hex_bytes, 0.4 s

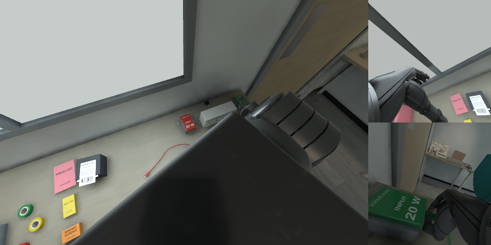R 418 764 500, -3 93 37, 99 -4 16, 2, tips 13 29 91, 15 50 93, 5 38 53, -9 36 47, -18 35 43. L -516 219 44, 0 100 0, 64 0 -77, 81, tips 13 10 103, 18 -89 104, 3 -90 105, -11 -90 102, -24 -88 86. Base. Head -40 62. Camera 807, 0 88 47, 100 0 0

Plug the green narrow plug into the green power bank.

7CA8067F185F80C757ECF7C472A85B7CC9048908008008008008008008008008008077EE8058008008000008008008008008008008008008008008008008008008008047FF803800800
